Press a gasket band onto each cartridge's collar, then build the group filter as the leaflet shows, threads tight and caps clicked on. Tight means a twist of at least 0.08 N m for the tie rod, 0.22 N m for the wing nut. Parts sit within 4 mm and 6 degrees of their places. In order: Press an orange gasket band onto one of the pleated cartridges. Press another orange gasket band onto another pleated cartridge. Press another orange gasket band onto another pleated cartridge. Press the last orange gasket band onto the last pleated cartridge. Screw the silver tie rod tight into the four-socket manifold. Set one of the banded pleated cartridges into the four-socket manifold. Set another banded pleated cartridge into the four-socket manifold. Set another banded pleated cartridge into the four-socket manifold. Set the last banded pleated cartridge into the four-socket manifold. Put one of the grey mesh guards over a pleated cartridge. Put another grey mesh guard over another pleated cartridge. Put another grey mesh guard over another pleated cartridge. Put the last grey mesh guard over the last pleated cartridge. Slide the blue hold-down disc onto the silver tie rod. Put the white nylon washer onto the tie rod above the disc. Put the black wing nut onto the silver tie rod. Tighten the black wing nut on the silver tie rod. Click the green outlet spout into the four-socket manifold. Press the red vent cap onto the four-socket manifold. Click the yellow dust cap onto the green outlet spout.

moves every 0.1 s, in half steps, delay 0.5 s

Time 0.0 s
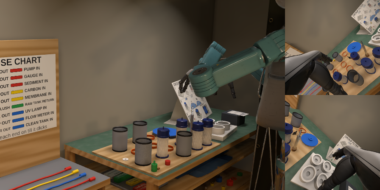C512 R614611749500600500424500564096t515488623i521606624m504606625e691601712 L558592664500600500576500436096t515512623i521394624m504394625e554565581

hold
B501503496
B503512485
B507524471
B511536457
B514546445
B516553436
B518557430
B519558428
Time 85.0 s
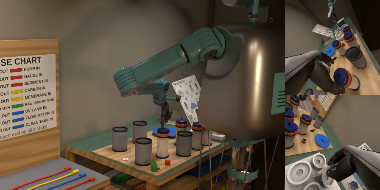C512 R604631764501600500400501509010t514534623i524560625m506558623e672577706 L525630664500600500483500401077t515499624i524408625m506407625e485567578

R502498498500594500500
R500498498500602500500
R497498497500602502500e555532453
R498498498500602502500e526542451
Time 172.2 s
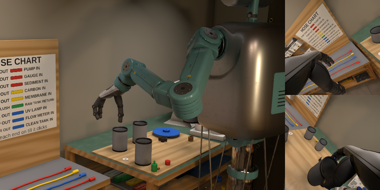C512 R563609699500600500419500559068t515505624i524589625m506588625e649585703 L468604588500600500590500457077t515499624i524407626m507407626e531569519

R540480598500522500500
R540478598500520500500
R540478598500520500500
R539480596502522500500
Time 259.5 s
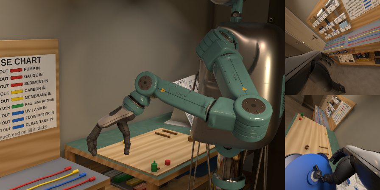C512 R596617768500600500401500483044t515520624i524578625m507578626e636553709 L476604500500600499600500507077t515499624i524407626m507407626e565569470

R451500492t505501500
R452500517t505503500
R463500535t503505500
R486500546t501506500
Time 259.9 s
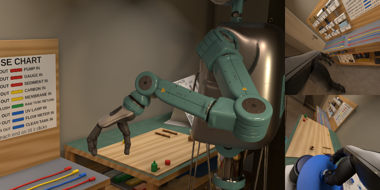C512 R601617761500600500402500483047t511517624i524578625m507578626e647553703 L476604500500600499600500507077t515499624i524407626m507407626e565569470

R509500549t498507500
R531500540
R546500523t495501500
R548504496
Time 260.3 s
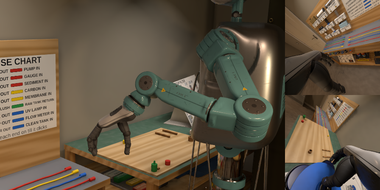C512 R592617758500600500402500483054t516510624i524578625m507578626e645552704 L477604500500600499600500507077t515499624i524407626m507407626e565569470

R543504474t497497500
R528504459t499496500
R510500453t500495501
R486498456t502495501
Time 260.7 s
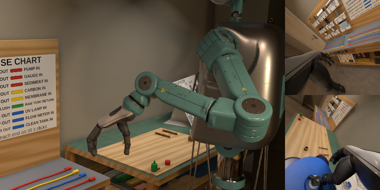C512 R593617767500600500401500483045t519519624i524578625m507578626e636551710 L476604500500600499600500508077t515499624i524407626m507407626e565569470

R466498465t504497501
R452500486t505499500
R448500507t505502500
R459500529t503504500
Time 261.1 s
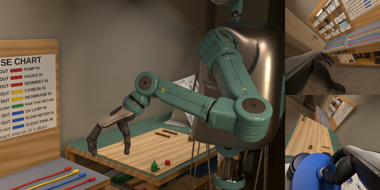C512 R601618763500600500402500482044t512519624i524578625m507578626e643551706 L476604500500600499600500507077t515499624i524407626m507407626e565569470

R477500546t501506500
R503500551t499507499
R524498546
R543500527t496502499
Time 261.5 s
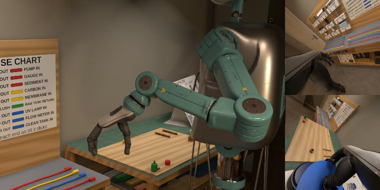C512 R597618756500600500402500483052t513511625i524578625m507578626e648552703 L477604500500600499600500507077t515499624i524407626m507407626e565569470

R548502506t495499500
R543506482t496497500
R534504466t498495501
R517502457t500495501
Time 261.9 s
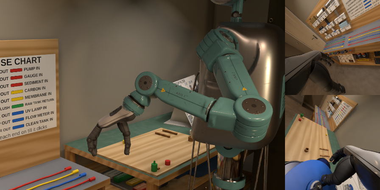C512 R591618764500600500401500483048t520516625i524579625m507578626e638550709 L476604500500600499600500508077t515499624i524407626m507407626e565569470

R498500453t502495501
R475498460t503496501
R457498473t504498500
R450500495t505501500
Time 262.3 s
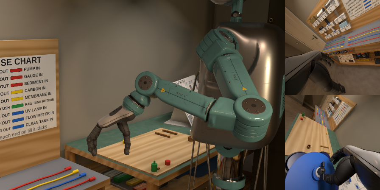C512 R599618766500600500402500483043t514520623i524579625m507578626e639550709 L476604500500600499600500507077t515499624i524407626m507407626e565569470

R452500517
R467500536t503506500
R486500548t501507500
R511498549t499507500
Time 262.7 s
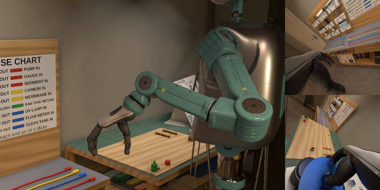C512 R600618759500600500402500483049t511514624i524579625m507578626e648551703 L476604500500600499600500507077t515499624i524407626m507407626e565569470

R532498542t496504500
R545502521
R550504495t495498500
R543506472t497496500
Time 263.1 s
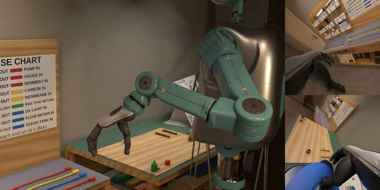C512 R591618759500600499402500483054t517510625i524579625m507578626e643549707 L476604500500600499600500507077t515499624i524407626m507407626e565569470

R527504457t498495500e558512465
R507500456t500495500e553518462
R483498461t502495500
R475498471t504497500
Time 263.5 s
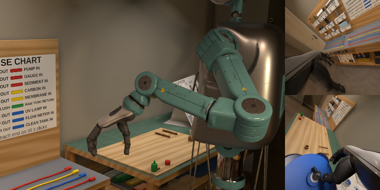C512 R594618768500600500401500483044t518519624i524579625m507578626e636549711 L476604500500600499600500507077t515499624i524407626m507407626e565569470

Rt505500500
R508502510t507503500
R532506536t507505500
R536506541t503504500
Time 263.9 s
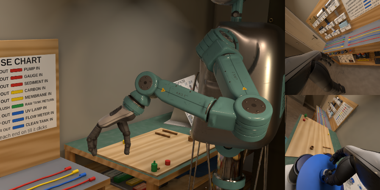C512 R601618761500600500402500483047t511516624i524579625m507578626e646550705 L476604500500600499600500507077t515499624i524407626m507407626e565569470

R520502524t499502500
hold
hold
hold
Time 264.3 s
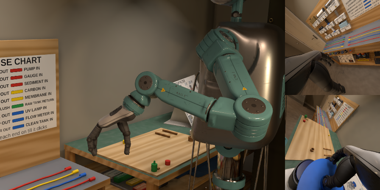C512 R599618758500600500402500483052t514511624i524579625m507578626e648551703 L476604500500600499600500507077t515499624i524407626m507407626e565569470

Rt500503500i500497500m500496500
Rt500509500i500491500m500491500
Rt500512500i500488500m500487500
Rt500511500i500488500m500487500
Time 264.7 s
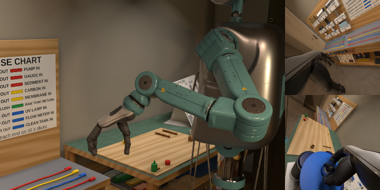C512 R604619763500600500402500483049t516515624i524579625m507578626e643550706 L476604500500600499600500507077t515499624i524407626m507407626e565569470

Rt500510500i500488500m500487500
Rt500509500m500494499
Rt499509500i500494499m500495499
Rt500504499m499495498
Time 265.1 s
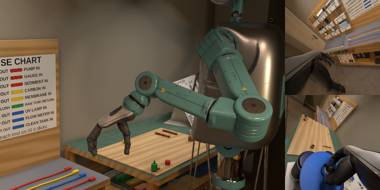C512 R604619763500600500402500483045t516516624i524577625m507576626e643550706 L476604500500600499600500507077t515499624i524407626m507407626e565569470

Rt501517493i498491496m499489495
Rt503528487i497486494m498483492
Rt503530486i497486494m499483491
Rt503531485i498485494
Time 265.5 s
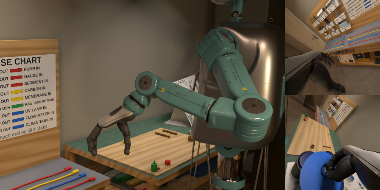C512 R604619763500600500402500483017t516529624i524562626m507560626e643550706 L476604500500600499600500507077t515499624i524407626m507407626e565569470

Rt503532484i497483493m500481490
Rt503533484
Rt503535483i496482493m498480490
Rt503532484i498483493m500481490
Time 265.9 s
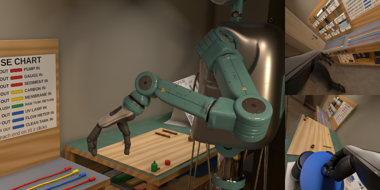C512 R604619763500600500402500483010t516533624i523558624m506558625e643550706 L476604500500600499600500507077t515499624i524407626m507407626e565569470

R498502502500522500500t503531486m501483491
R498502500500554498500t502529487i499485494
R502502498500578498500t501527489i498488495m498485493e569522440
R502502498500590498500t502525490i498491496m497486493e565536431
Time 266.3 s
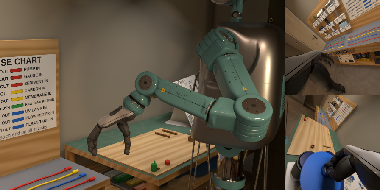C512 R604619763500600500402500483009t516533623i522558625m504557625e643550706 L476604500500600499600500507077t515499624i524407626m507407626e565569470

R502502500500596500500t505523491i498493497m497487493e552546429
R502500502500596500500t507521493i498494498e533552437
R502500502502588502500m500486493e515558446
R500500502502574502500t508522492i498492497m500485493
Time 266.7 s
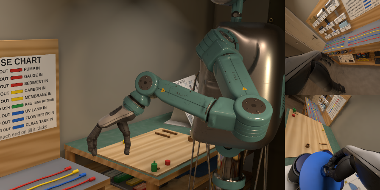C512 R604619763500600500400500507010t514532623i524556624m508558626e648551703 L476604500500600499600500507077t515499624i524407626m507407626e565569470

R500500502500562500500t507520493i498493497m499486494
R502500500500556500500t508521492m498486493
R502500500500554500500t508522492i498492497m499485493
R502500502500554500500t509524491m499484492
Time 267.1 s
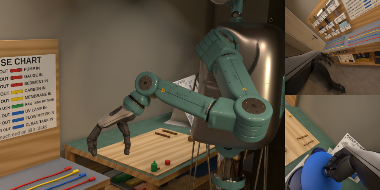C512 R604619763501600499426501567010t512533623i524556624m505559626e659560690 L476604500500600499600500508077t515499624i524407626m507407626e565569470

R502498500500554500500t509525490i498490496m499483491
R502498500500554500500i498491496
R502500500500550498500
R502498500500538498500t510524490
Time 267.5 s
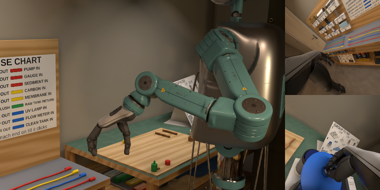C512 R603619763500600500461500592010t512533623i523556624m506559626e658567684 L476604500500600499600500507077t515499624i524407626m507407626e565569470

R502498500500526500500
R502498500500520500500
R502498498500518500500
R500498500500518500500t511524490
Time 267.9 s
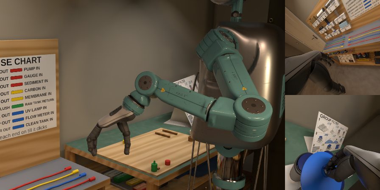C512 R604619764499600500498500600009t512533623i524555624m507559626e654573684 L476604500500600499600500508077t515499624i524407626m507407626e565569470

R500498500500518500500
R502498498500518500500
R502498498498518500500t512525490m498482491
R502498498498518500500
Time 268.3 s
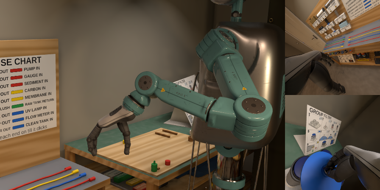C512 R604619764500600500517500599009t512533623i524555624m507559626e651575685 L476604500500600499600500507077t515499624i524407626m507407626e565569470

R500498498500518500500
R500498498500518500500t513524490
R498498498500522500500
R498500498498536500500t513523491i497492497m495483491e478496523
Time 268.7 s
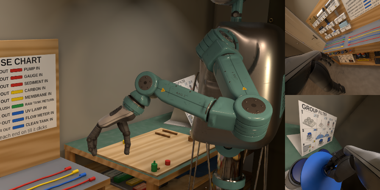C512 R604619764500600501529499596009t512533623i524555624m507559626e648577686 L476604500500600499600500507077t515499624i524407626m507407626e565569470

R498500498498544500500
R500500498500536500500t514522491
R500498498500526500500t515523491m497482490
R500498498498520500500t514524490
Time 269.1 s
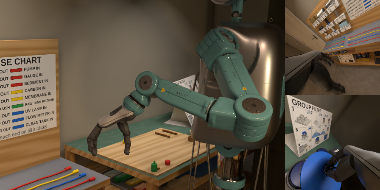C512 R604619764500600501539500592010t512533623i524556624m510559626e646578688 L476604500500600499600500507077t515499624i524407626m507407626e565569470

R500500498498520500500m497481490
R500498498500520500500t514524490m495480490e486498511
R500498498500518500500
R498500498500518500500
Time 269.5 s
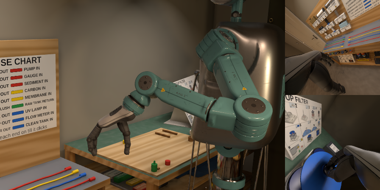C512 R604619764500600501560500580010t513533623i524556624m508559626e641578691 L476604500500600499600500508077t515499624i524407626m507407626e565569470

R498500498500520500500t514523491m494481490
R498500498498520500500
R500500498498518500500
R501500496500518500500
